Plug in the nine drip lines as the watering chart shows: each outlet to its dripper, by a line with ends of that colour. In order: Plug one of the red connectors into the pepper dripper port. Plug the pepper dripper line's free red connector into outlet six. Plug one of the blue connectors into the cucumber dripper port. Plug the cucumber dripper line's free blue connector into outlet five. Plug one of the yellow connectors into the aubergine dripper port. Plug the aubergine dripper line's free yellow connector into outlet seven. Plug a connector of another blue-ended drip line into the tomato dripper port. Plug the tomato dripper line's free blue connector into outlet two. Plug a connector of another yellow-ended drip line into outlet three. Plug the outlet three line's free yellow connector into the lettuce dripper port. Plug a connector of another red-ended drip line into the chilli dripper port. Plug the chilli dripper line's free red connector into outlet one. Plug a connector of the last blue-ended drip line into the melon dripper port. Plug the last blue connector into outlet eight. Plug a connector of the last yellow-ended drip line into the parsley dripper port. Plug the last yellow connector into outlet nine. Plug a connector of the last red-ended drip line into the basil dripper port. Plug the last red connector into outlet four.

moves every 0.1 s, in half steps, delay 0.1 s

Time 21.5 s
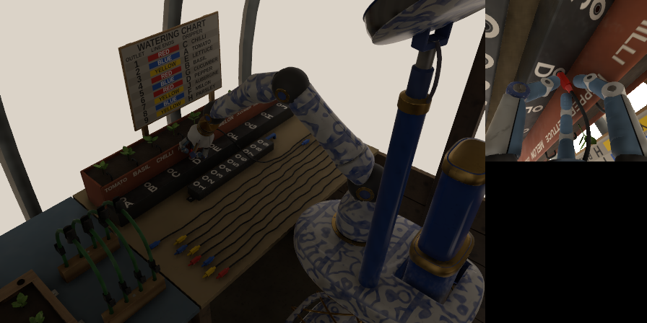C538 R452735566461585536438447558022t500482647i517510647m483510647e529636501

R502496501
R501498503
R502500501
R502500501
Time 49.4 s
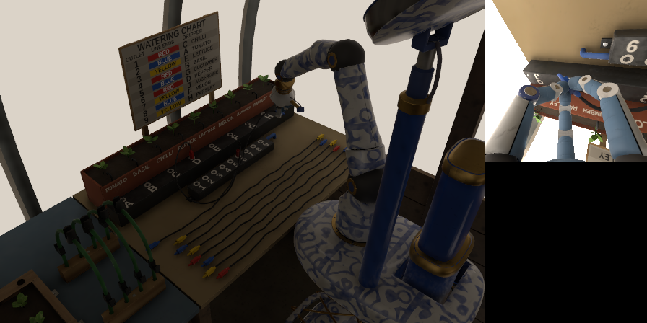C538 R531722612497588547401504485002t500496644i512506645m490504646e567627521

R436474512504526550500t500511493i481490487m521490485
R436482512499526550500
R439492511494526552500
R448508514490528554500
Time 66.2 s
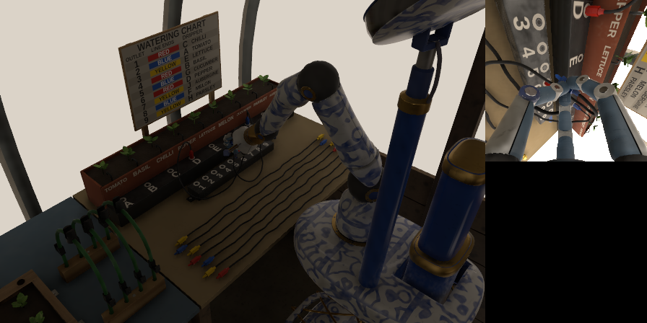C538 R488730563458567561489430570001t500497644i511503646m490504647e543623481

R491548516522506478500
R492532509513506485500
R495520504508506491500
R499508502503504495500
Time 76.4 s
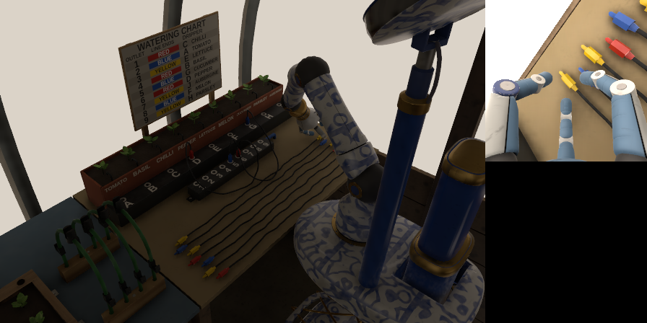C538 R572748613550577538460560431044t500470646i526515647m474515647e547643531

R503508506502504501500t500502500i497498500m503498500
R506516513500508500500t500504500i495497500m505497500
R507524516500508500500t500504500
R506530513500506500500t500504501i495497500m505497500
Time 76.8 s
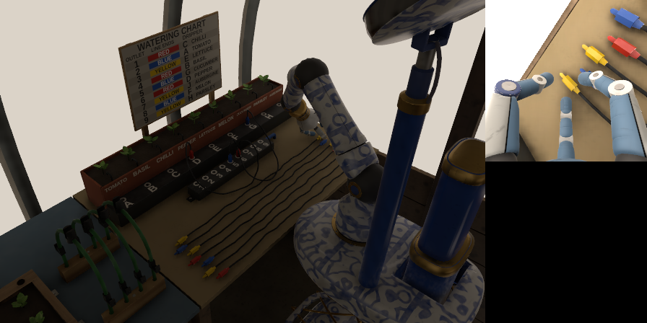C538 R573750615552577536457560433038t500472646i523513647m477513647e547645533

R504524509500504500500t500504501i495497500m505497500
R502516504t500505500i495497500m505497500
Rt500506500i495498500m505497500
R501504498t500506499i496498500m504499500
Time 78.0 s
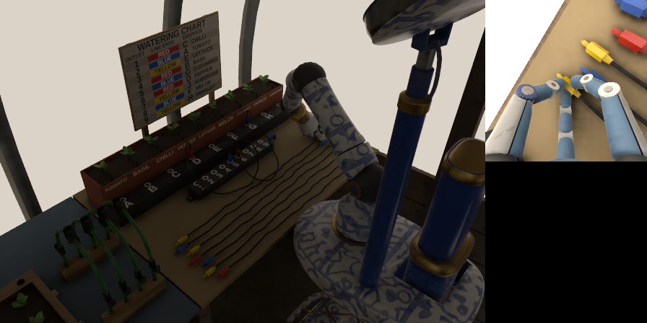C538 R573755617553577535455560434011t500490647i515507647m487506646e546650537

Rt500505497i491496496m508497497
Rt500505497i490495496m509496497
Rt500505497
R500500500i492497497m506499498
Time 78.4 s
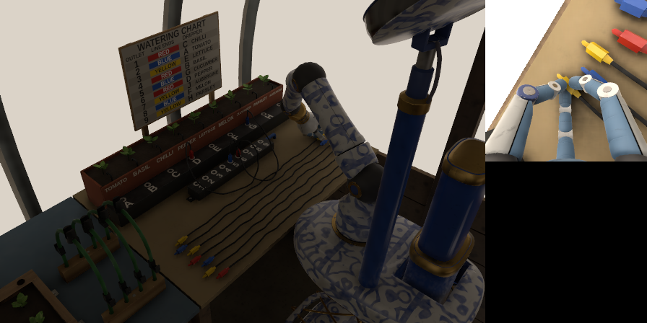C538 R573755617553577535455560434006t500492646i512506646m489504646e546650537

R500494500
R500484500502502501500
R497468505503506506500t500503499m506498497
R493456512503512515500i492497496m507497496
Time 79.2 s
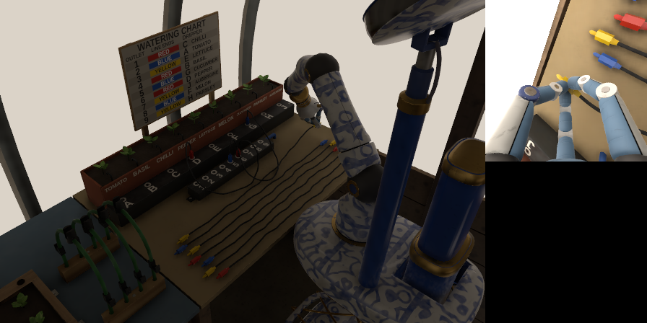C538 R569741622540585533432552449003t500495645i511504646m489505646e554642535

R473442535517534551500t500506496i486495492m513494492
R473444535520532550500t500507496i485494492
R472446537520530550500t500508496i484493491m515493491
R471450539517528551500t500508495i483493490m516492490
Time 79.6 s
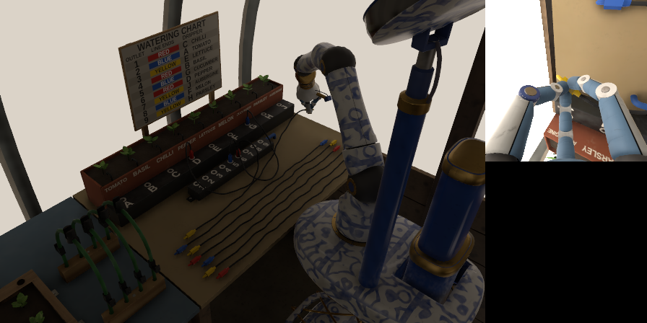C538 R562728630515591539407526476002t500496644i511504646m490505646e564637534

R468456544514528552500t500509495i482493489m517492489
R464466547513526551500t500509494i481492488m517491488
R461474549510524552500t500510494m518490488
R460478551504524553500t500511493i479491486m519490486
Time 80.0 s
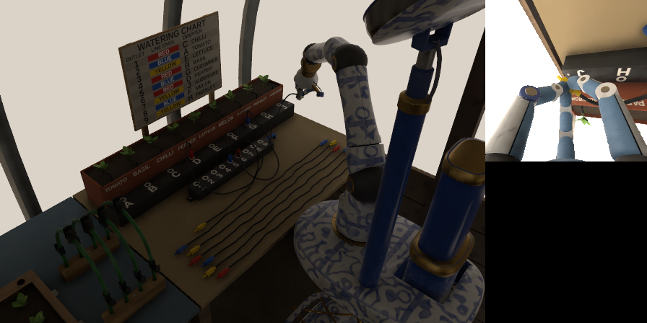C538 R554719640490587547401490497002t500497644i512504646m490505646e573636535

R461486552500524553500
R463498548496526555500
R468518540493526556500
R472536533492526555500
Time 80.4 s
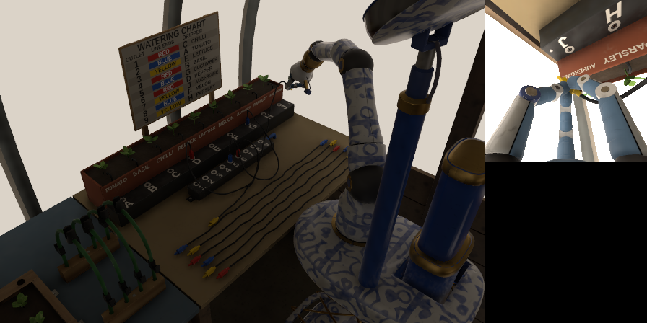C538 R545717651466579551414452517001t500497643i512503646m490505646e580643542

R476552526489526551500
R482562520487526548500
R488560514487522539500
R490550510489516528500
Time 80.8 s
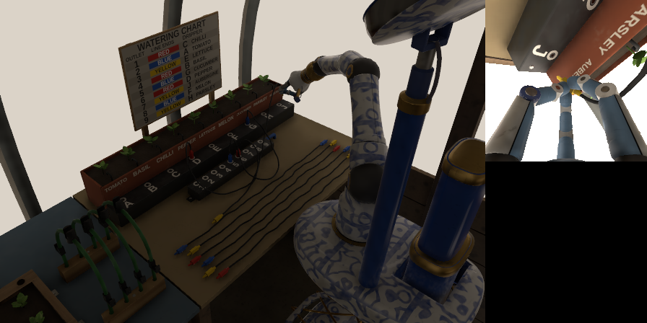C538 R539727656449568553442427537001t500497643i512503646m490505646e588653549

R493534505493508517500
R496522502495502509500
R497510501
hold
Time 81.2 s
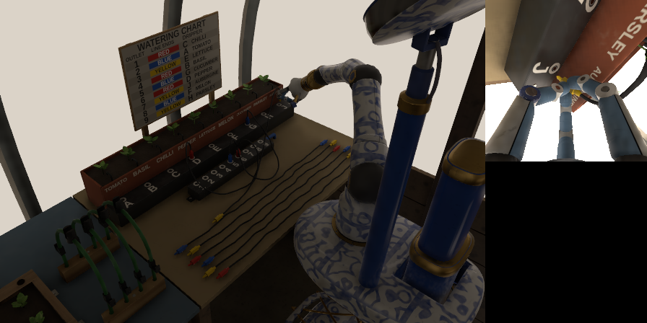C538 R538734658444565552453424544001t500497643i512503646m490505646e591660553

hold
hold
hold
hold
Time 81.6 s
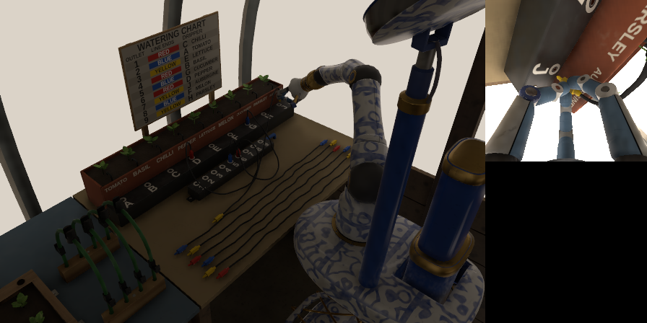C538 R538734658444565552453424544001t500497643i512503646m490505646e591661553

hold
R500502500495500502500
R500504500489500503500
R497504501485500506500
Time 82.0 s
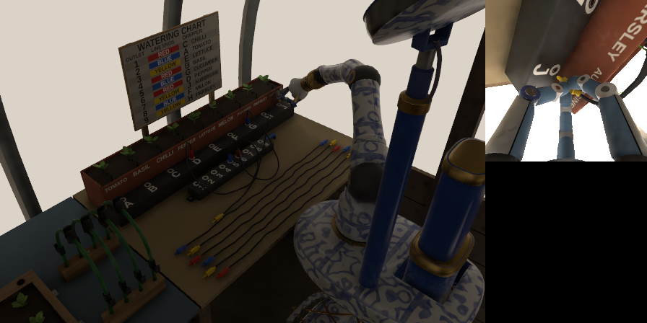C538 R538734658444566550453425546001t500497643i512503646m490505646e591661553

R499506502483502506500
R499510502484500507500
R499512502490500506500
R500514500
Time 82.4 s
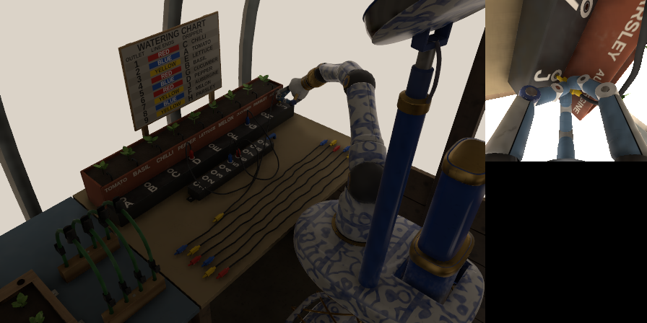C538 R537736658441568543457428555001t500497643i512503646m490505646e588665555

R500514500497500501500
R500514500
R500514500500500500500
R500510500
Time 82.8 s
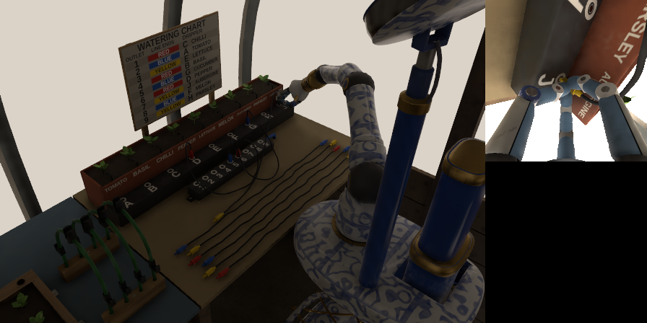C538 R537738658440568542458429556001t500498643i512504646m490506645e588668556

hold
hold
R500504500t500508494m519489487
R500500500499500497500t500503497i485494490m514492491
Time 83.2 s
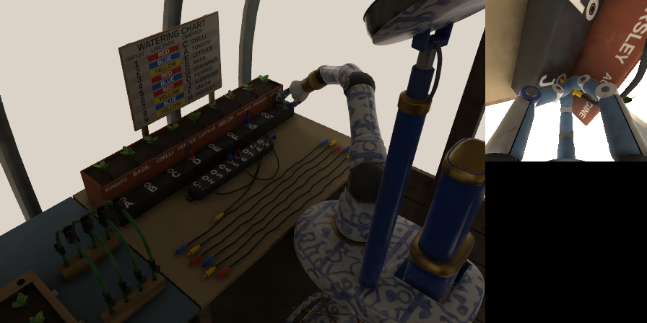C538 R538739658440568542458428556001t500499643i512504646m490506645e589668556

R501496498498500492500t500492502i495500497m503498498
R501490498496498486500t500485504i503505501m495503501
R497476501497498477500t500485504i504506501m494504501
R496466502496498470500i504507501m494505501
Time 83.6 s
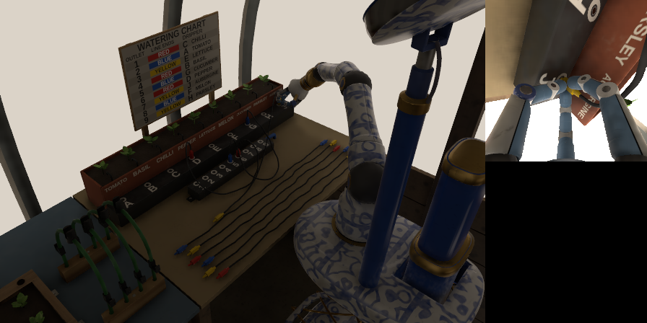C538 R538737657445573540452433557010t500488645i513505646m488506646e586667556

R491476504494498469500i503505501m497502501
R489490507494498474500t500499500
R493498505497500485500
hold
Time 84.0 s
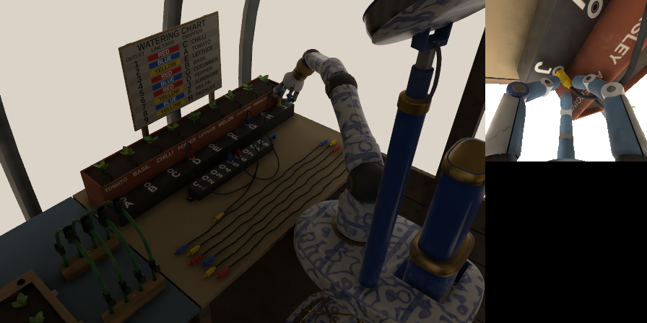C538 R537733658460584536439446558021t500482647i516510647m484509647e575668556

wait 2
Rm501500500
Ri501501500
Ri491494496m509494496
Ri490494495m510494495
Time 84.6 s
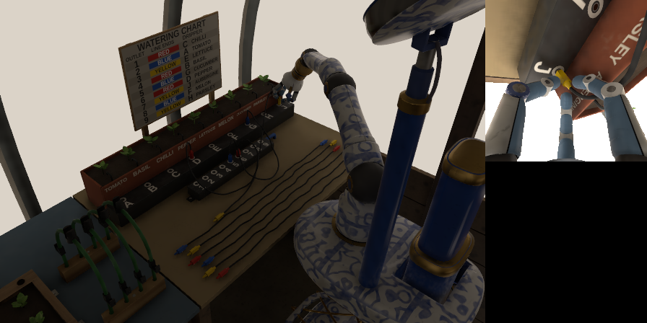C538 R537734658461585537438447558020t500482646i516510647m485509647e574668556

Ri490494495m510494495
Ri490495494m510495494
Ri490495494m510495494
Ri490496494
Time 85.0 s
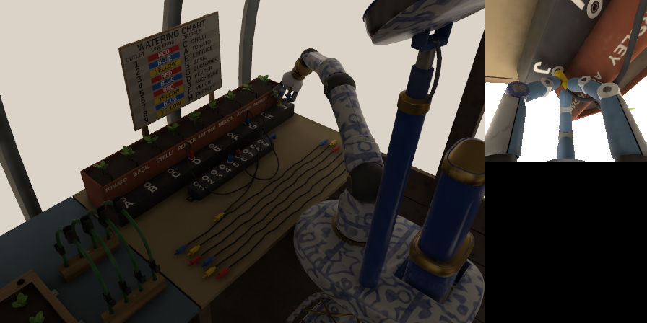C538 R536734658461585537439447558009t500482646i510504644m492504643e574668556

Ri490497495m509497495
hold
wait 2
R499514502
R497528505
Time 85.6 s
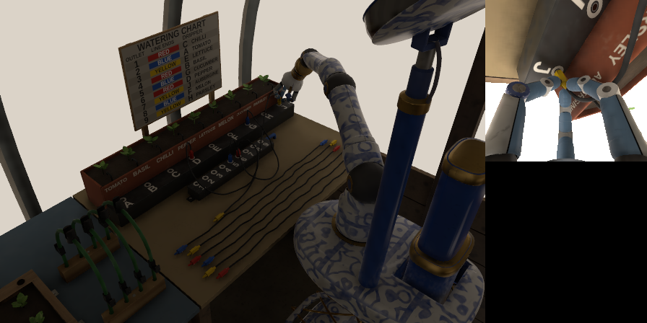C538 R536734659461584537439446558009t500482646i510504643m492503643e574668556

R498536503
R500542500
R501538498
R500540500497498498500i494496497m505497498
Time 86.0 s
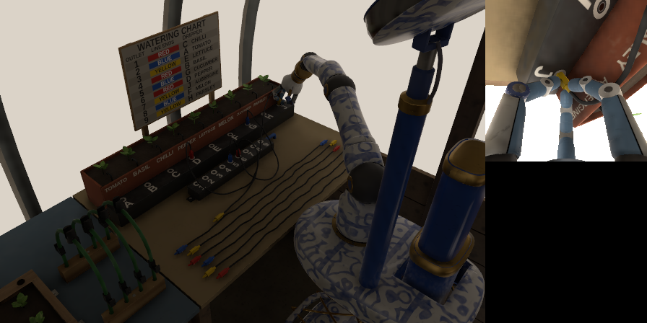C538 R536737659461584538439445557011t500482646i510507643m492506642e574670557

hold
R496538502
Ri493494498
R494538503
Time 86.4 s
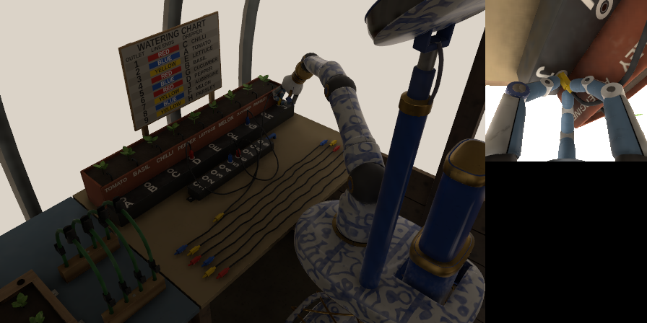C538 R536737659460584538439445557012t500482646i511508643m493507641e574671557

hold
R494534503
R494522503
R495508502
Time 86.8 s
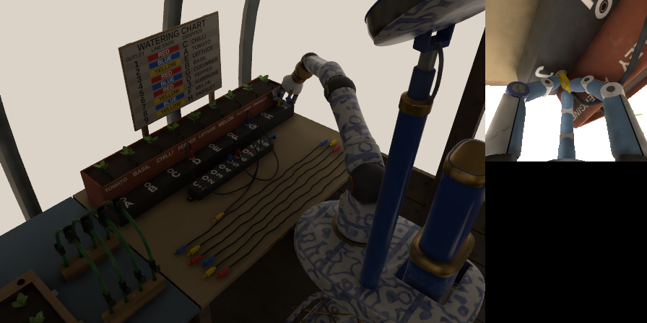C538 R536737659460584538439445557011t500482646i511507642m493506641e574672557

R497496501
R497486501
R498486499i494498498
hold
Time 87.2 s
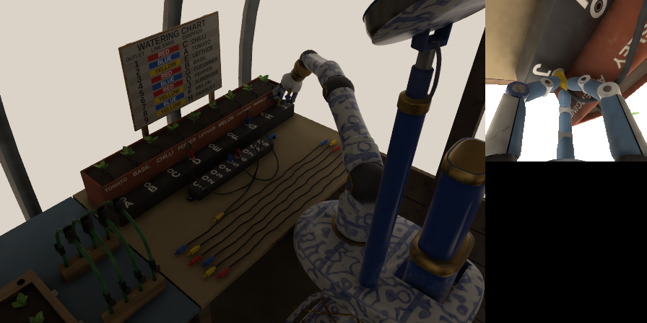C538 R536735659461585536438447558010t500482646i511503644m491502643e573672557

R500494500i495499498m505499498
hold
Ri495499498
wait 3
R501496498
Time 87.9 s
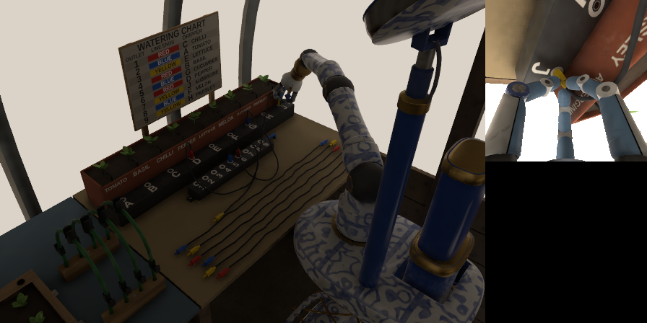C538 R536735659461585536438447558009t500482646i511502644m492502643e573671557

hold
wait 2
R501500498t500496500i510510502m487511504
R501502498t500490500i517515502m479516504
R501502498t500489500i521518502m476517504
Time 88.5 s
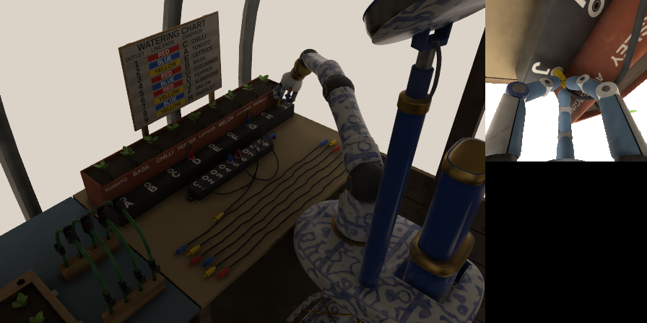C538 R536735659461585536438447558011t500481646i512503644m491503643e573671557

R502502497i518515501m489507501
R507498492i512510500m497502500
R511492488i508507500
R523484476498502499500i504504500m502499500
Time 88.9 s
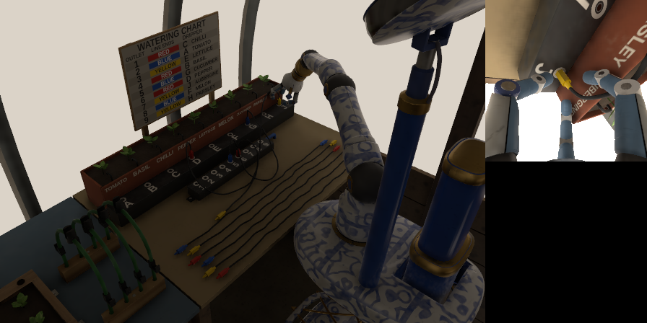C538 R537735658461585536438447558050t500471646i531519646m472517647e574669556

R533476461494504499500i501500500m502499500
R541472445488510498500i497498501
R548472428480516495500i493494501
R550474411471522495500i492493500e498430455
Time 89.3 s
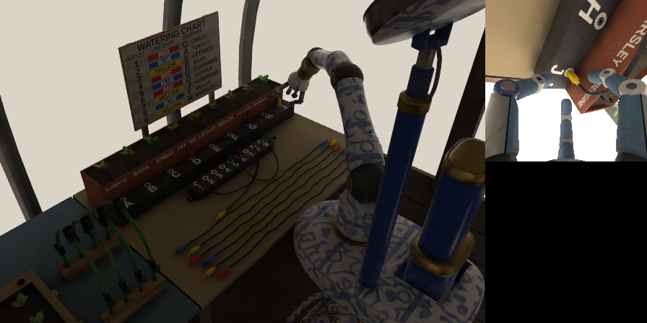C538 R543730650463586534440450562051t500470646i534522646m474516647e577656551

R549476401464526495500
R545476397459530495500
R541480395457530494500
R520488396459530495500
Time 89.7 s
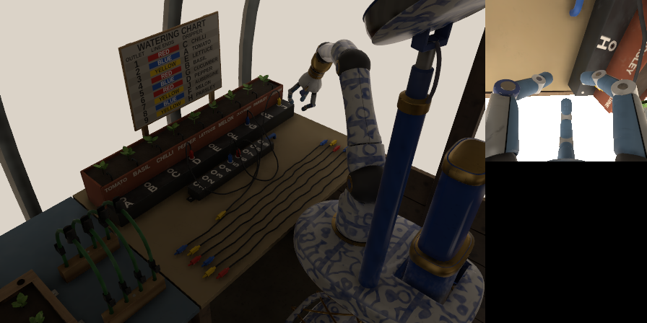C538 R554725629471594518453469583045t500470646i527515646m474515646e577641540

R494496398459530495500
R465502400458528497500
R444510404460528498500
R431514406462526499500
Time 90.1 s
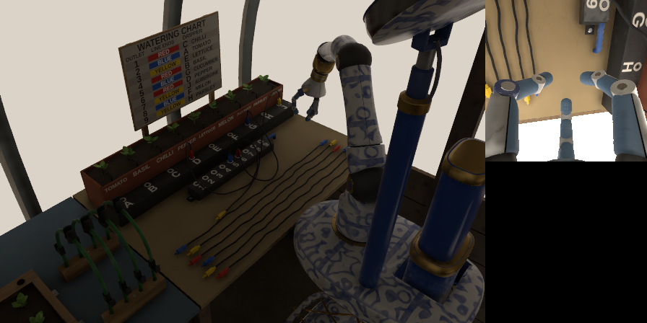C538 R554724605475597496473497596044t500470646i526515646m474515646e574634532

R427516406462524499500
R425516405464524498500
R424516404467524497500
R424516404470524497500
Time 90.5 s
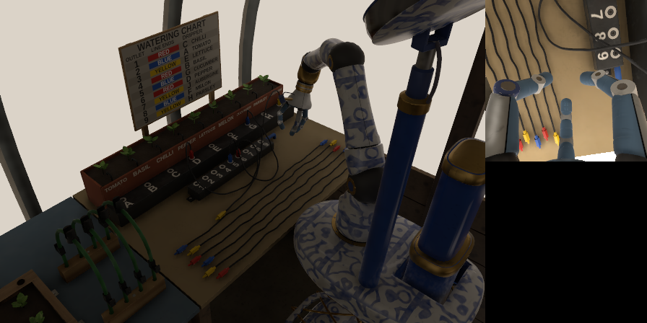C538 R538727584473593475493524597044t500470646i526515646m474515646e568632528

R425516405472522496500
R425514405473522494500
R425514405474522492500
R424516406477522492500
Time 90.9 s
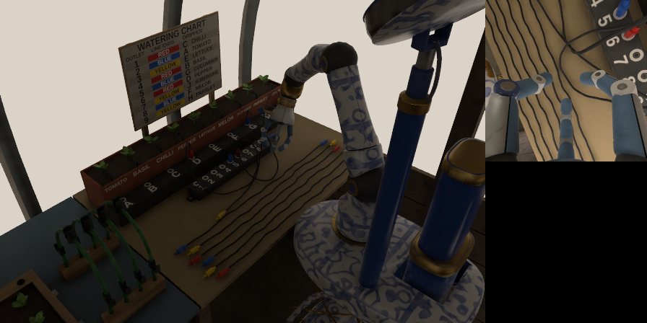C538 R522731562471587461511544589044t500470646i526515646m474515646e562629523

R425516405477524492500
R425514405478524490500
R425514405478524485500
R426518407478524485500
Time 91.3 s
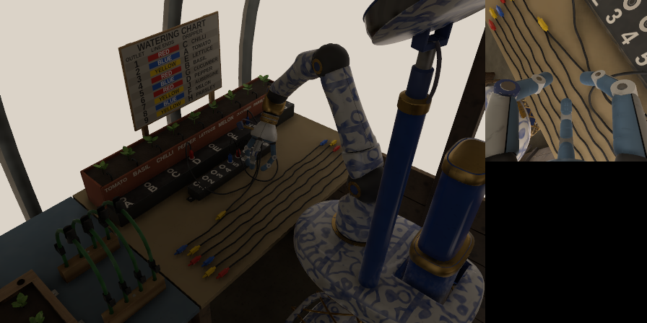C538 R505734540469582452530556577044t500470646i526515646m474515646e556629518

R430522412480524486500
R436528418483522486500
R443532426487520486500
R454536439492516491500
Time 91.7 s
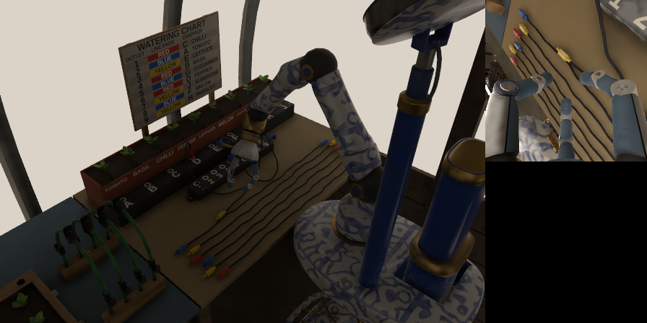C538 R490739520470578445550562561044t500470646i526515646m474515646e547631515

R466534455495512493500
R477528471497508494500
R487518483498504496500
R493508492
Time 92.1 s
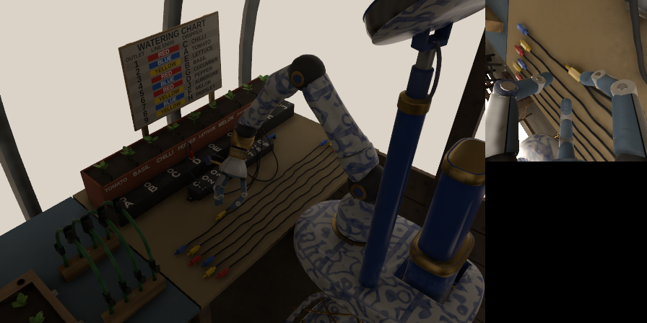C538 R481746509471578444560560552044t500470646i526515646m474515646e540634514

hold
hold
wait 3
R502500501
R501502503
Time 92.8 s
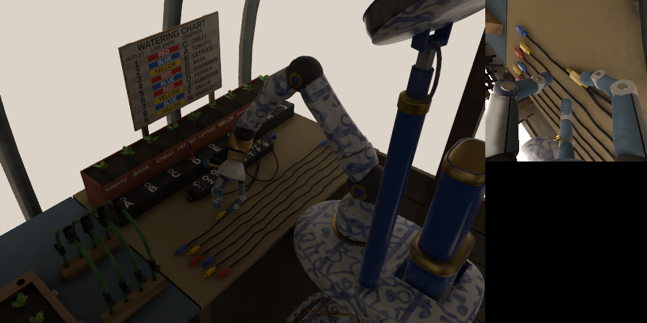C538 R481747508471577444560561552044t500470646i526515646m474515646e539635514

hold
R500500500
hold
Rt500502500i498499500m502498500
R497508498t500505500i496498500m504497500
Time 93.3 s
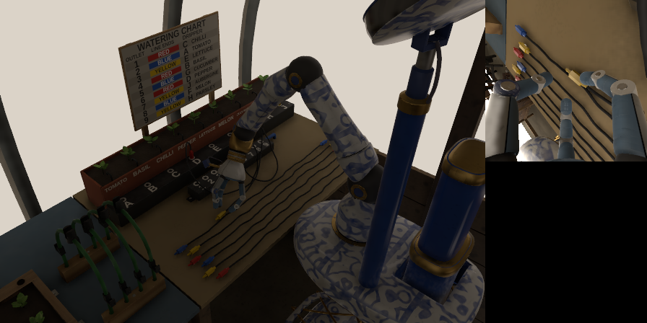C538 R481748508471577444560561552044t500470646i526515646m474515646e539635514

R493516496500498500500
R493524496500496500500t500505500i496498500m504498500
R495526497t500505500i496498500m504498500
R498522499i496498500m504498500
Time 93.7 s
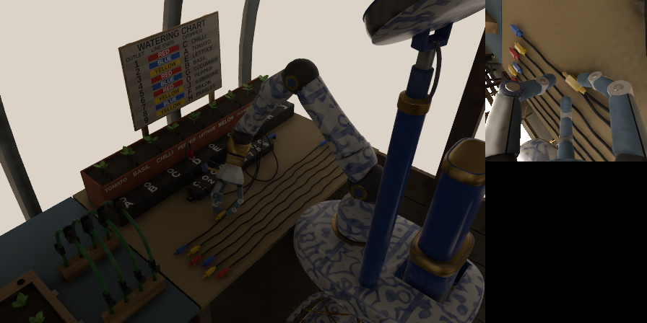C538 R479752508472577443559561553034t500476646i522513646m478512647e537637516

R500514500t500505500i496498500m504498500
Rt500505500i496498500m504498500
R501504498i497499501m504498500
Rt500505500i497499501m504497500
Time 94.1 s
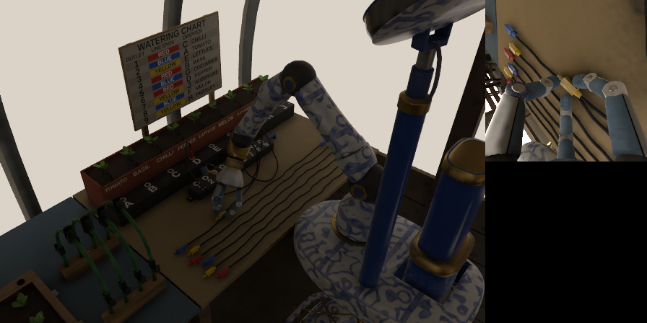C538 R479754508472577443559561553022t500482646i517509646m483510647e536639517

Rt500505500i497499501m504497500
Ri496499500m504497500
Rt500505500i496499500m505498500
Rt500505500i500501500m501500500
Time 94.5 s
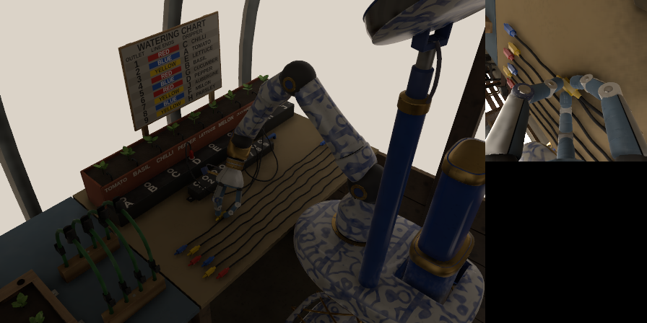C538 R479755508472577443559561553013t500487646i514507647m486507647e536639517

Rt500501500i499501500m502499499
Rt500505496i490496495m510494494
Rt500511493i482491490m518490489
Rt500516491i477488485m523488485
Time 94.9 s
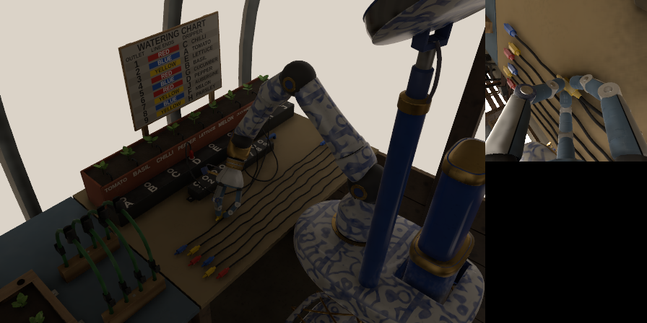C538 R479755508472577443560561553009t500490645i513506646m487506647e536639517

Rt500513493
Ri478491486
Rm523491486
R500500500t500511494m523492486
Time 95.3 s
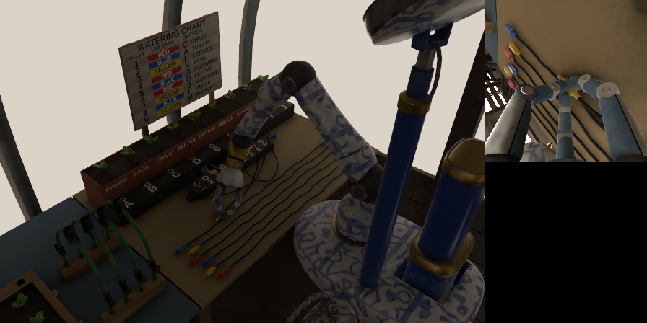C538 R479754507472577443559561553006t500493644i512504646m488504646e536639517

R500492500
R501482503503498499500
R505468512507492504500t500509495i477492486
R509454521514484508500t500508495i480493488m521490487
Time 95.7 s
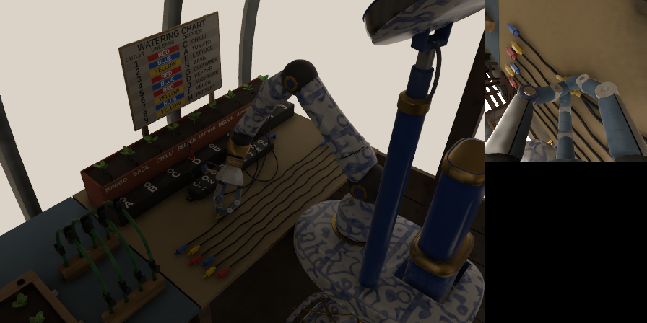C538 R479752508472578444558560555001t500497642i511501645m490504645e536638516

R514442536526472515500
R519434548538464519500
R526432559547460522500m520490486
R530434568553458523500
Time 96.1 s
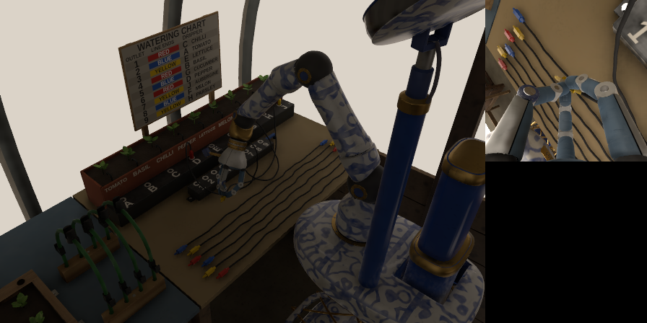C538 R483739517473586457536550578000t500497642i511500645m490504646e544629510

R533440572557460521500
R534450574559464517500
R533462579561470514500
R535474584561476509500
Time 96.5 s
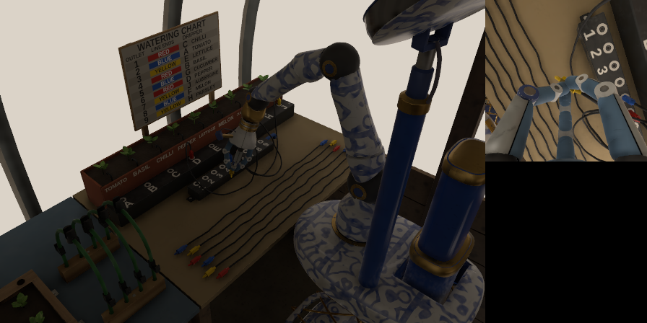C538 R490727535467594489504513599000t500497642i511501645m490504646e558620500

R537480588560478504500
R538484591558480499500
R538488591554482494500
R537490590552480490500
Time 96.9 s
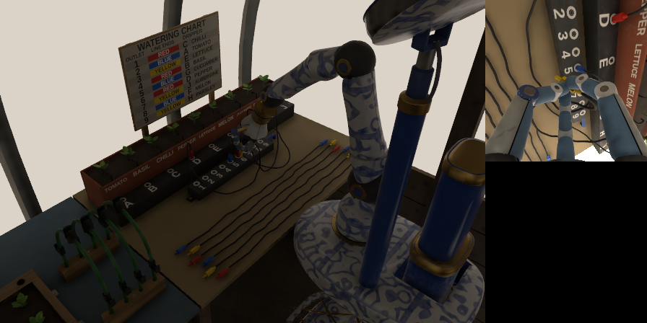C538 R499722555464590524487469594000t500497642i511501645m490504646e565616494

R536494587547478490500
R530502581543474490500
R521520569539470492500
R510540556533466494500
